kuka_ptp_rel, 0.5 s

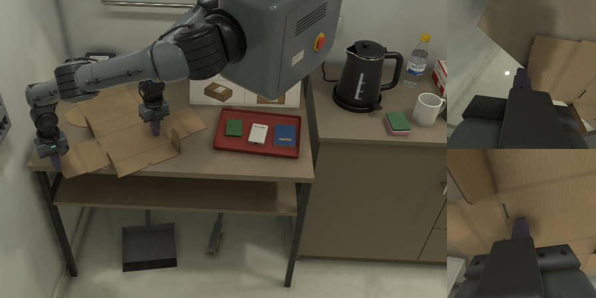R joints 69 -8 -121 58 -54 -4 0, 434 53 15, 1 2 -100, 34 94 3, 0. L joints 67 30 -112 42 -52 8 89, 555 387 16, 1 2 -100, -34 -94 -2, 0. Torso joints 487. Base. Camera -600 960 1202, 46 -57 -68, -77 -64 2

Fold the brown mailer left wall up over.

R: PTP_REL {A1 0.02, A2 0.01, A3 0.02, A4 0.05, A5 -0.02, A6 -0.02, A7 0.03}
L: PTP_REL {A1 3.57, A2 5.27, A3 2.69, A4 9.32, A5 -3.66, A6 -0.93, A7 1.64}
L: GRIP(1.3)
